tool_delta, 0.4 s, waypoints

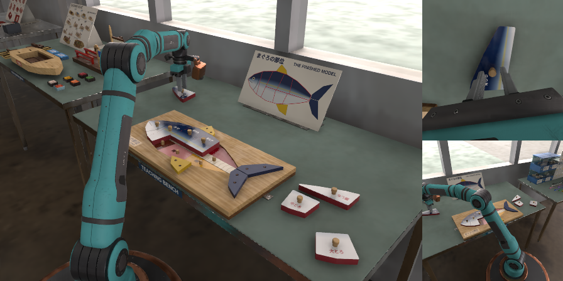R -155 620 1608, 0 100 0, 47 0 88, 32. Base. Camera 663, -1 49 87, 100 3 0

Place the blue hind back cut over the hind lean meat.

R500500511 B500500500
